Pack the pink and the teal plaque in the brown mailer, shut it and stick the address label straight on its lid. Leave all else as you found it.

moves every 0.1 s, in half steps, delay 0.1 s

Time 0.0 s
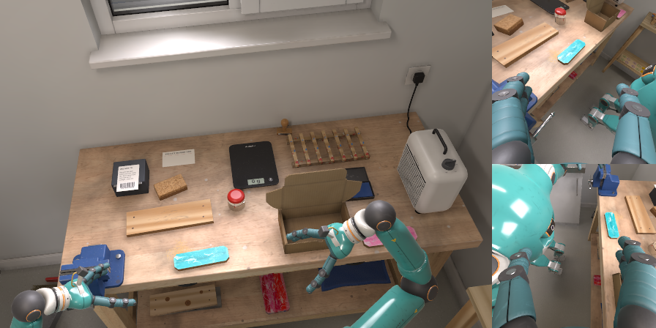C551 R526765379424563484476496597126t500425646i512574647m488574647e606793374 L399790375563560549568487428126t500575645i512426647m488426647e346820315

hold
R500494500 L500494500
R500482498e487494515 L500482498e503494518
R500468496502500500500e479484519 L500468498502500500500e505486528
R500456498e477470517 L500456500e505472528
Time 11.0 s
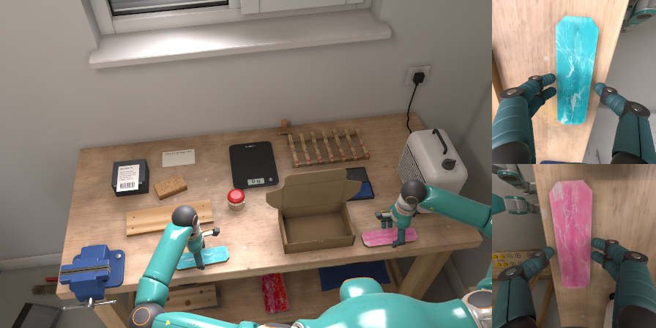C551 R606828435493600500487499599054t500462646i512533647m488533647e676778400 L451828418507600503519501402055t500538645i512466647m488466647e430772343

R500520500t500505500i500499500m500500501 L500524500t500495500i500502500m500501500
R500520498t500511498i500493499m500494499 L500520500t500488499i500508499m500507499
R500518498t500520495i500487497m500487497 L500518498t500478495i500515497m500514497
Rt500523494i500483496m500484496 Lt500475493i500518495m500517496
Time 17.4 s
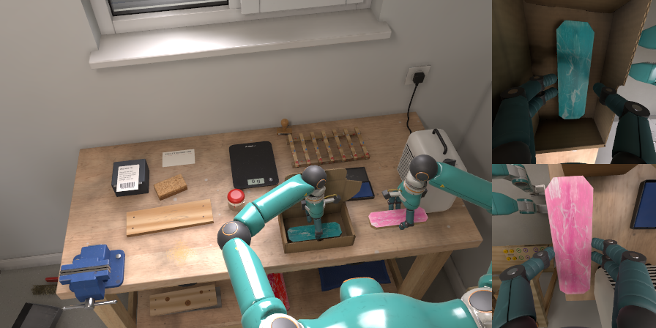C551 R607801436493600499488500599051t500464645i512532647m488532646e676761403 L545817439508599490511489401054t500538645i512466647m488467646e481768400

L474404472496486496500
R492500499 L459412466493472491500e442446479
R472502500 L448428474487454487500m500499501e430456468
R448504502e462500525 L443440483482438480500
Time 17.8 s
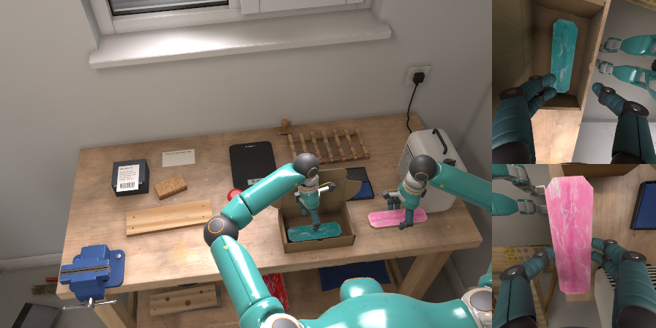C551 R603801435493600499488500599051t500464645i512532647m488532646e674762405 L535797433519597487537481409055t500537645i512465647m488465646e469758396

R419508503e443488537 L441450487480430478500
R399508504e422490546 L443450491482430478500
R389510503 L445456491482432478500
R385508503 L448454496482430478500
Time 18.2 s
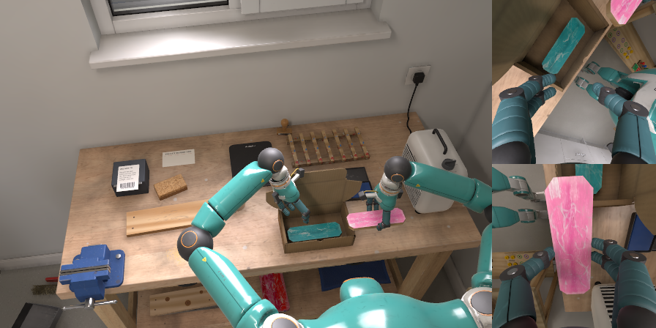C551 R584803436493600499488501599051t500464645i512532647m488532646e657761414 L525787431539591489569463437055t500537645i512465647m488464647e454757385

R383508502 L452460502482430478500
R385508503 L457466510482430478500
R389508503 L462472519482430478500e464504455
R399508504 L468476527482430478500e471502459
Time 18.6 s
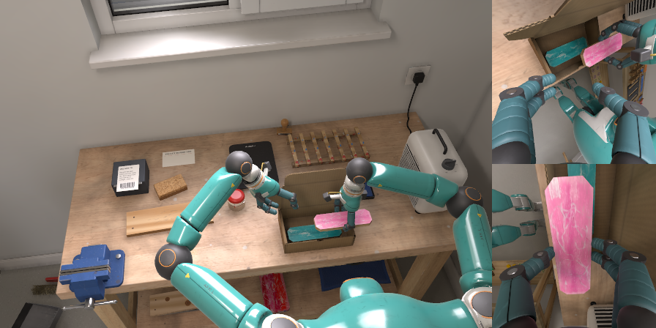C551 R558805437493600498488501599051t500464645i512532647m488532646e633761420 L516779433556583503582445486055t500537645i512465647m488464647e443756373

R421506504 L473482536482432478500
R448504500 L478484544482432478500
R478504500 L486492551482432478500
R496500502 L490496553484436481500
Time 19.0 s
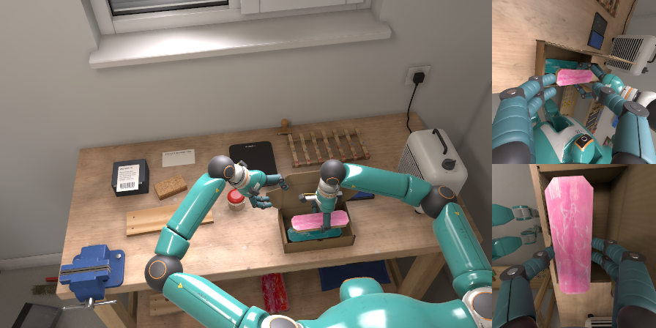C551 R546806437493600498488501599051t500464645i512532647m488532646e622761420 L511775443563574523566433535055t500537645i512465647m488464647e439755367

R500498500502500500500 L494498548487448485500
L497500534493466491500
L499500518496482496500
hold
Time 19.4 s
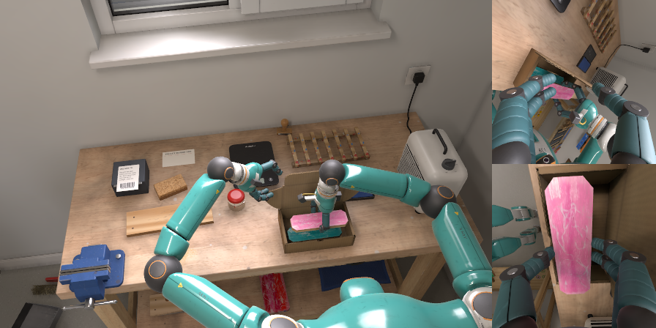C551 R546806437493600499488500599051t500464645i512532647m488532646e621761420 L510775451560571536547432556055t500537645i512465647m488464647e440755367

hold
R499520510
R497540518
R495554518
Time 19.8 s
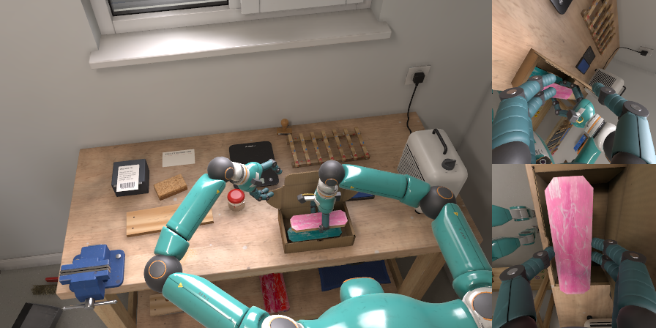C551 R546810439493600499488500599051t500464645i512532647m488532646e621763420 L510775451560571536547432556055t500537645i512465647m488464647e440755367

R497558514
R497556508
R500550502
R500538500
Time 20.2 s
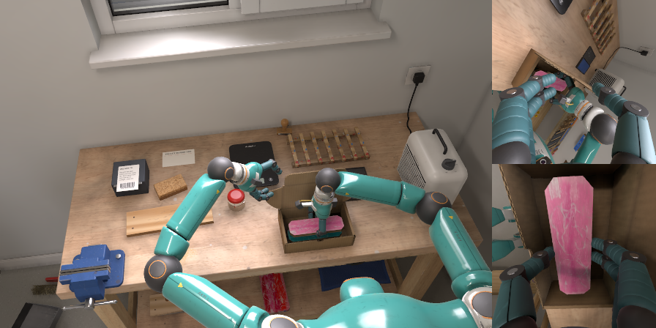C551 R545822441493600499488500599051t500464645i512532647m488532646e620769419 L510775451560571536547432556055t500537645i512465647m488464647e440755367

R500526500500502500500
R500512500
hold
hold
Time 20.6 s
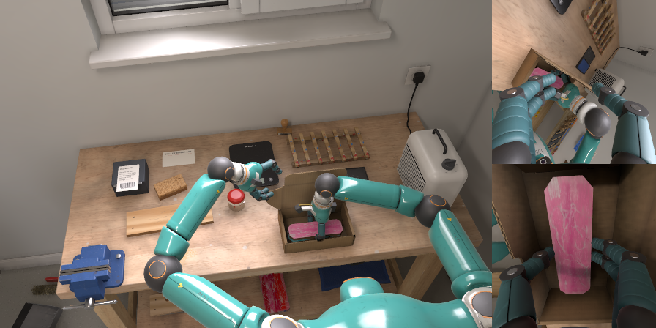C551 R545825441493600500489500599051t500464645i512532646m488532646e620770419 L510775451560571536547432556055t500537645i512465647m488464647e440755367

Rt500510498i500493499m500493499
Rt500503500i500498500m500498500
Rt500499500i500501500m500501500
Rt500499500i500501500m500502500
R500498500t500499500i500501500m500501500
R500478500
R500456500
